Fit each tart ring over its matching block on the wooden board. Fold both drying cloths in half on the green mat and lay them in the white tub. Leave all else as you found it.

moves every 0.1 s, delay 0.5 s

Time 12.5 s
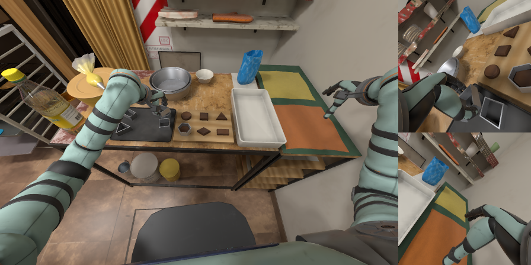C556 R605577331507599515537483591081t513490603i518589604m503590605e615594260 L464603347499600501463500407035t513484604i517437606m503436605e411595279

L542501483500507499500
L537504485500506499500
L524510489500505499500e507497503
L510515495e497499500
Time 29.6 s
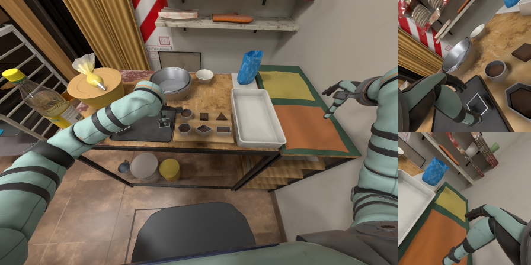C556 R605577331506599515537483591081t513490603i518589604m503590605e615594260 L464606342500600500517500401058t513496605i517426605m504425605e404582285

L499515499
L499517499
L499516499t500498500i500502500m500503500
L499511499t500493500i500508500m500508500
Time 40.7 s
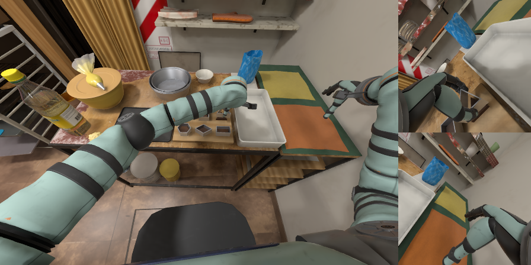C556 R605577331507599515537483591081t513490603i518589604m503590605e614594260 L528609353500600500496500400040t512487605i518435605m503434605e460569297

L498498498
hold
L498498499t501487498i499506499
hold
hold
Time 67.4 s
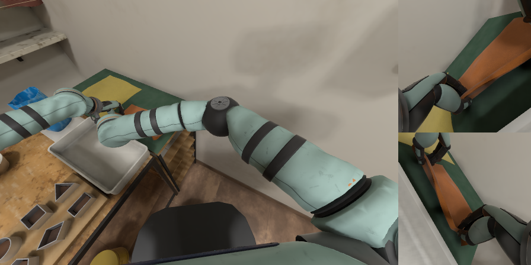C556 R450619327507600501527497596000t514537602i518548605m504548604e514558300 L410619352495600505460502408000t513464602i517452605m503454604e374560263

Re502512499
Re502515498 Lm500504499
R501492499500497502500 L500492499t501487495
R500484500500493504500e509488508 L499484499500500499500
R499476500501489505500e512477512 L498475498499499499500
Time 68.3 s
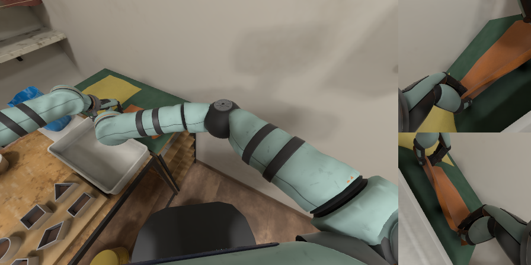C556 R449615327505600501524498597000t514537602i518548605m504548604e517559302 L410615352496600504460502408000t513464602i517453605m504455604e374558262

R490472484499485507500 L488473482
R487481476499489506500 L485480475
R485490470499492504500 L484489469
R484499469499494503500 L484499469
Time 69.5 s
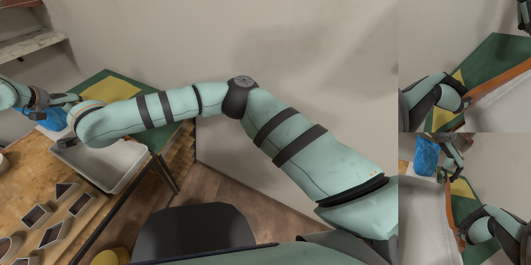C556 R435597309482598496476500597000t514537602i518547605m504547604e521553306 L395597331500600500464500407000t514464603i517452605m503455604e366539239

R491522480500499501500 L491522479
R492520481500498501500 L491520481
R493516483e492516488 L492517483
R496509489500499501500t500507497i500494497m500499499e494510492 L496509489t501493497i500507497m500500499
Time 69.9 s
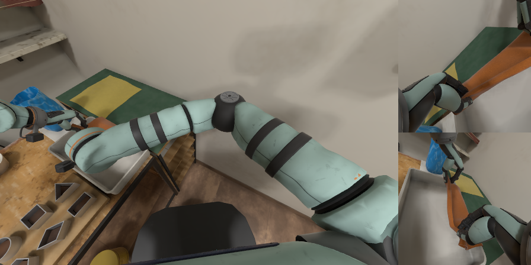C556 R430606301481598495474500596000t514537602i518547605m504547604e517559302 L390606323500600500464500407000t514464603i517452605m503455604e366537234

R499502495t499491501i500506500m500509501e497499498 L499501495t499508501i500495500m500490501
R500498498t499479502i500516500m500517501e497496499 L501498498t499520502i500484501m500485501
R501497498t499476502i500518501m500516501 L501497498t499523502i500482501m500484501
R501492498 L501492498m500488500
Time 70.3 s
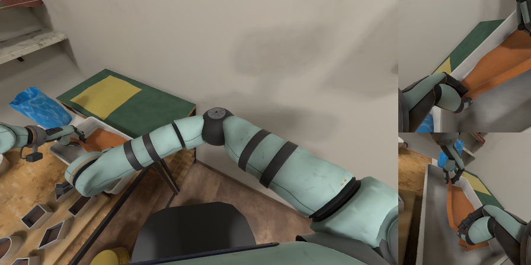C556 R425617291481598494471500596000t514537602i518547605m504547604e510567296 L385617313500600500464500407000t514464603i517452605m503455604e366536230

R501487498t500492500i500505500 L501488498t500508500
R501483499 L501483499
R501480499 L501479499
R501480499 L502479500
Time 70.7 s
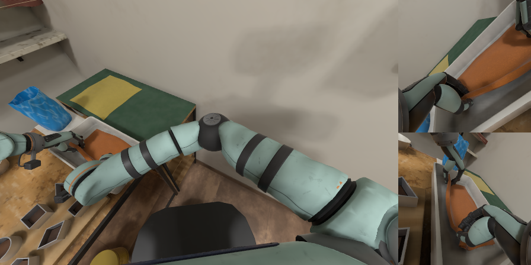C556 R424619289480598494471500596012t513530603i518553605m504555605e510566295 L384619311500600500464500407011t513471603i518447605m503446605e366535229

R501481500 L502481500
R501487499 L502487499
R501494499 L501494499
hold
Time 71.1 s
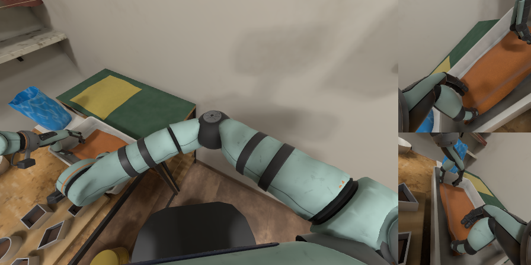C556 R424613289480598494471500596040t513513604i518565605m504565605e510563296 L384613311500600500464500407040t513487604i518434606m503435605e367531227

hold
hold
hold
R506490501e501486504 L502489503
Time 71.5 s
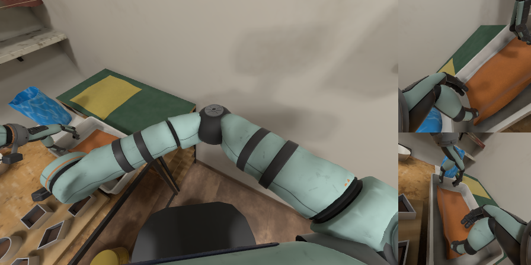C556 R424607289480598494471500596040t513513604i518565605m504565605e509561297 L384607311500600500464500407040t513487604i518434606m503435605e367528226

R512482505500501499500t500497500i500503500m500503500e506472510 L503482510501501501500t500502500i500498500m500497500
R525485513500501498500t500492500i500508500m500508500e516467517 L505486524501502503500t500508500i500492500m500492500
R537492520500502498500t500487500i500513500m500513500e527476522 L507494537501502504500t500513500i500487500m500487500
R543495525500502497500t500485500i500514500m500515500 L508498543502502504500t500517500i500484500m500484500e496532532
R545496526501502496500i500510500 L508499544503503504500t500517499i500487499m500483500e500528536
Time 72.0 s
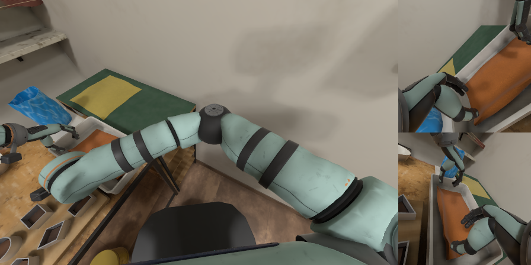C556 R424607289480598494471500596040t513513604i518565605m504565605e509561296 L384607311500600500464500407040t513487604i518434606m503435605e367528226

R545497524501502496500 L508499543503503505500i500490498
R544497523501502496500e539503515 L508499542503503505500
R544497524501503496500e541504513 L508498543503503505500
R545497524500503496500 L508499543503503505500
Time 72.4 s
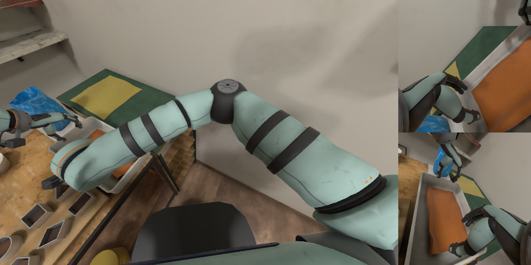C556 R434601295481598495472500596055t512506604i518573605m504573605e517549304 L385602322497600501462499408054t513494605i518427606m503427605e366535232

R545497524500502496500 L508499543503503504500
R544497524501502496500 L508500543503502504500
R545498523501502496500 L509504543504502505500
R546498521501502496500 L510508542504502505500
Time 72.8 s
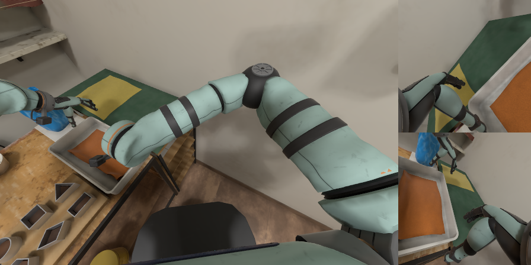C556 R453601305486599497475500597076t512495604i518583605m504583605e534547312 L388603341491600504457500410081t513510603i518412605m503411605e367546248

R546498518501503495500 L512515540503501505500
R544498515501503495500 L513521537503500505500
R535499511500502496500 L511519529503500504500
R525499507500502496500 L508514520503500503500
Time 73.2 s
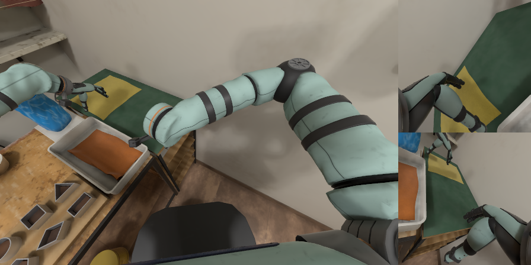C556 R473600316490600498479500598076t512495604i518583605m504583605e553545315 L391603361486599507453500411081t513511603i518411604m503410605e375554265

R513498503 L504507510
hold
R500499498
hold
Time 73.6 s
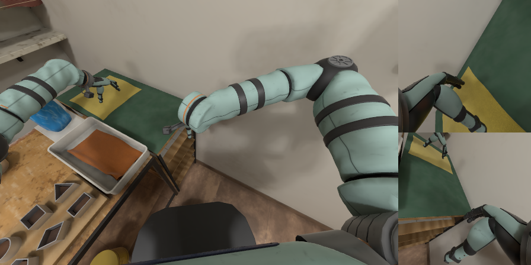C556 R493599325496600500482500598076t512495604i518583605m504583605e572543313 L395610379480597511452500412081t513511603i518411604m503410605e390561282

hold
hold
hold
R500498500
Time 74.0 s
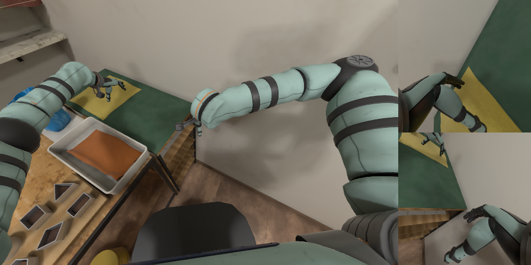C556 R499599327500600500484500599076t512495604i518583605m504583605e577542312 L397615385478597513452501413081t513511603i518411604m503410605e397563287

hold
hold
R501499499
hold
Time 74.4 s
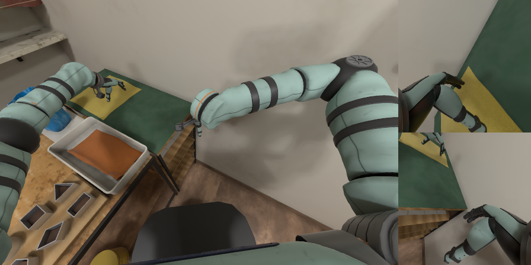C556 R499599327500600500484500599076t512495604i518583605m504583605e577543312 L397615385478597513452501412081t513511603i518411604m503410605e397563287

L501501497
L501508495
L501511495
L500510496
L500510497
L502510498
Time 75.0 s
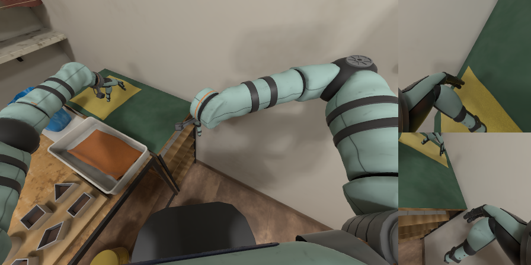C556 R499599327500600500484500599076t512495604i518583605m504583605e577543312 L397615385478597513452501412081t513511603i518411604m503410605e397563287

L508506496
L516502491499500499500
L525501487e491498494
L532501484498500498500t503500501e489497493
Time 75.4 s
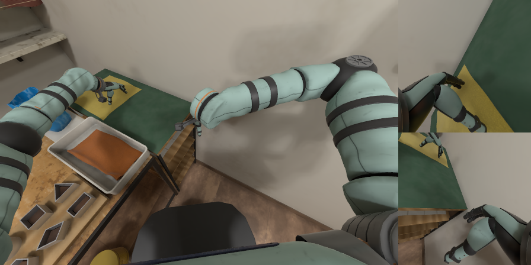C556 R499599327500600500484500599076t512495604i518583605m504583605e577543312 L397620384478597513452501412081t513511603i518411604m503410605e397566286

L536500482498501497500i503501501e492499494
L537500482498501497500t505499501i503502501e495500495
L537500482498501497500t505498501i504502501m501500500e497500498
L536500482497501497500
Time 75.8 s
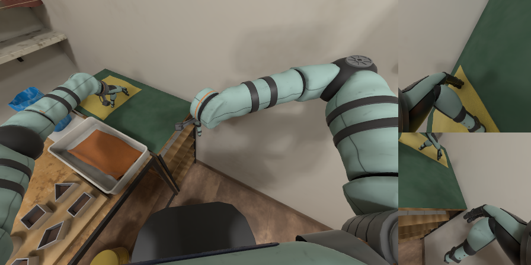C556 R499599327500600500484500599076t512495604i518583605m504583605e577543312 L401623382479597513452501412081t510511603i515410604m503410605e394567284

L536500482497500497500t505498501
L536501482498500497500i503502501
L537501482498501497500i503502501
L537501482497501498500m501500500
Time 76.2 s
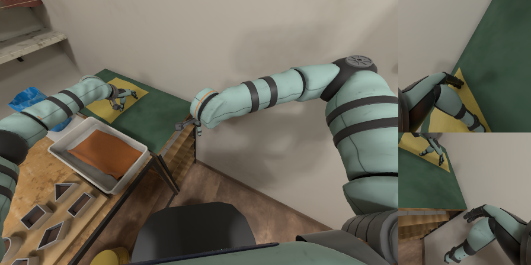C556 R499600327500600500484500599076t512495604i518583605m504583605e577543312 L414623376481598512452502412081t511512603i516410604m503410605e391566282

L537501482497501498500t505498501
L537501482498501497500
L536501482498501497500
L536501482497501497500m501501500
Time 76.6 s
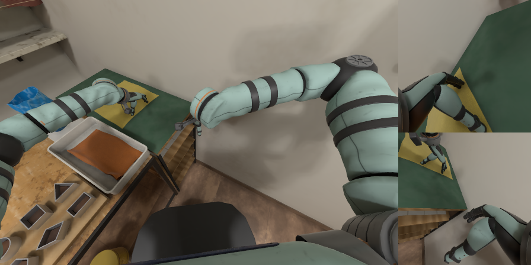C556 R499599327500600500484500599076t512495604i518583605m504583605e577543312 L429622369485598510452502412081t512511603i517411604m503410605e390566281

L537501482
L537501482498500498500t503499500
L534501483498500497500
L530501484498501497500i499500500
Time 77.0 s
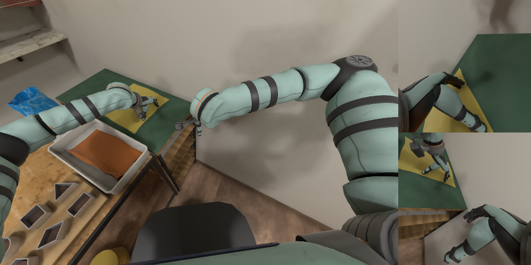C556 R499599327500600500484500599076t512495604i518583605m504583605e577543312 L446622361489599507451501413081t513510603i518411604m503410605e392568282

L521496489t500494502i498505501m501506501
L508487495
R499499500 L497478501499500500500t499495501i499502500m500501500
R495500502500501500500 L490475504t499490501i499503501m500501500
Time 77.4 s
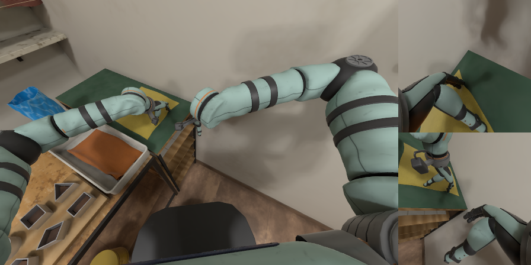C556 R499599327500600500484500599076t512495604i518583605m504583605e577543312 L461622354493600505451501413081t513510603i520412605m502410605e396570285

R487504508501505499500 L480480509500498500500t499500500i500500499m500502500
R476509516501509499500 L468489516500497500500t500496501i500504501
R468512522501510499500 L460497521500496499500t500504499i500499499
R466513524501511498500 L456501522500496499500t500496500i500502500m500501500
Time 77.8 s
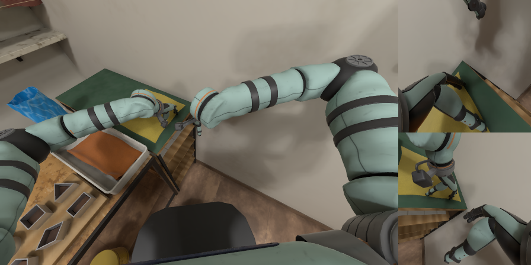C556 R499599327500600500484500599076t512495604i518583605m504583605e576543312 L467620350495600504451501413078t514506605i518416606m503415605e397570286

R465513524501512499500 L456501522501496500500t500489501i500506501m500504500
R465513524501512499500 L458500522501495501500t500503499i500498500m500500499
R467513524501512499500 L458500522501495501500m500499500
R467512524502512499500 L458500521501496500500
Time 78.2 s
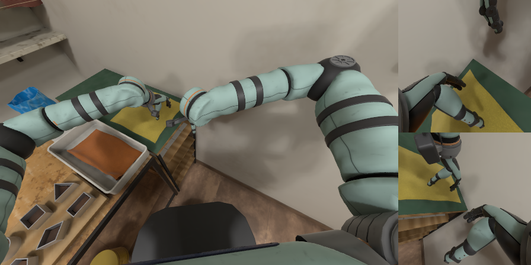C556 R493602332501600500491500600076t512495604i518583605m504583605e568544314 L458612355494600503453500412072t513502605i518418606m503416605e393564285

R470511521502510499500 L463500518501496500500
R477508516501508500500 L472500514501497501500
R487504510501505500500 L484499509501498501500
R496501503
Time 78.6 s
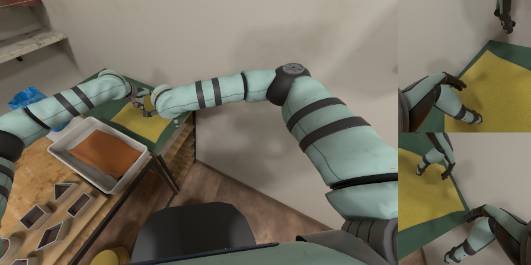C556 R476609345505600499512500599076t512495604i518583605m504583605e542550313 L437613367495600503460501408067t513498606i518420606m503418605e390563282

R501499499502500501500
L502498498
hold
R499502499500501500500 L498503500
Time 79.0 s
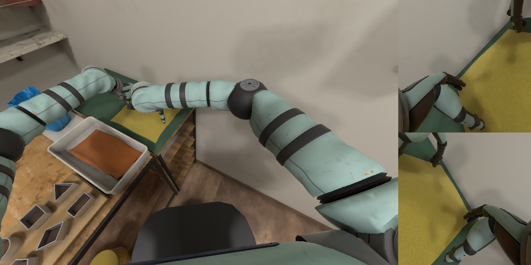C556 R465614353507600498525500597076t512495604i518583605m504583605e527554308 L423614374495600503464501407075t513504604i518417606m503417605e392564282

R495509498500503500500 L494510501500499500500
R494514497500504500500 L494515500
R497516497 L497515499
R500511498 L499511499e505504503
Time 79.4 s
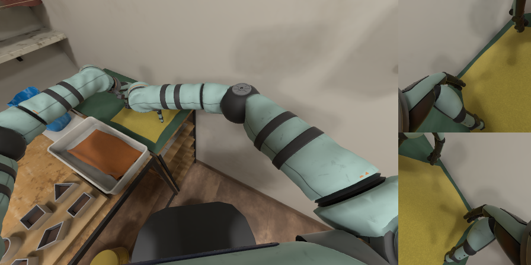C556 R463614354506600500527498596076t512495604i518583605m504583605e524555307 L421614375495600504465502406075t513504604i518417606m503417605e391564283

R502504499
hold
Rt500501500
hold
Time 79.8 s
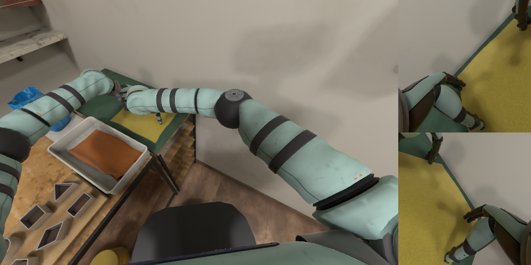C556 R461619354507600499531499595076t512495604i518583605m504583605e520558304 L419619376495600503466502406075t513504604i518417606m503417605e392566283

Rt500504501i500498500m500497500 Lt500496501i500502500m500502500
Rt500510501i500492500m500492500 Lt500491500i500507500m500508500
Rt500514500i500488500m500488500 Lt500487500i500511500m500512500
Rt500513500i500489500m500488500 Li500511500m500512500
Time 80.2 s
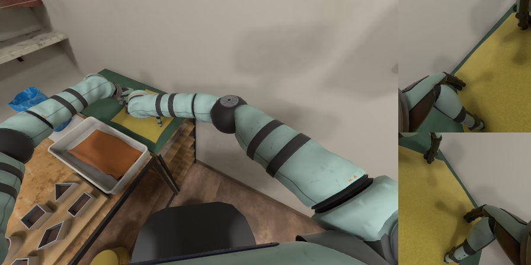C556 R461622354506600500531498595076t513495604i518583605m504583605e519560303 L418622376495600504466502406075t512504604i518417606m503417605e393567283

Rt500499500i500488500m500488500 Lt501487500i500510500m500512500
Ri500488500m500488500 Lt501487500i500511500m500512500
Ri500488500m500488500 Lt501487500i500511500m500512500
Ri500489500m500488500 Lt501500500i500511500m500513500
Rt500508500i500497499m500500499 Li500512500m500506500
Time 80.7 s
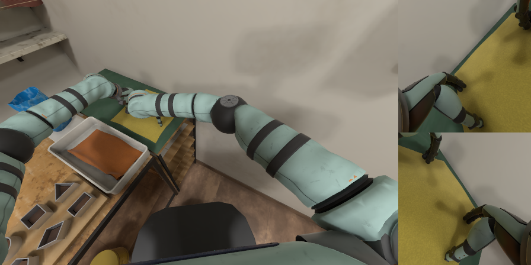C556 R461622354506600499531499595062t513500604i518575605m504575605e519560304 L418622376495600504466502406061t512498604i518424606m503425605e393567284

Rt501523499i499488498m500498498 Li500508500m500505500
Rt502535496i499480495m500495497 Lt501486499i500509498m500503498
Rt502536494i499479495m500491497 Lt502472495i500517495m500507497
Rt503533491i500484495m500489497 Lt503464489i500523492m500510495
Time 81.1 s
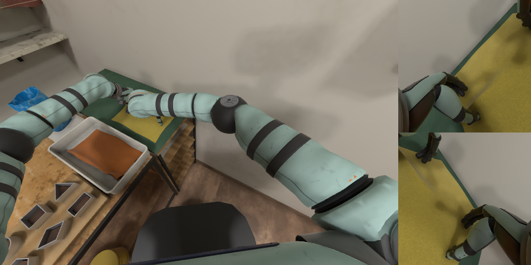C556 R461622354506600500531498595053t513499605i518568606m504562605e519560303 L418622377495600504466502406043t512491605i518432606m503438606e393567284

Rt502521492i500487496m500487498 Lt503469489i499517494m500510496
Ri500489497m500489499 Lt501483493i499511497m501509498
Rt501513494i499488496m500492499 Lt501486495i499510497m501508499
Rt501515493i499487495m500493498 Lt502484493i500512496m501508498
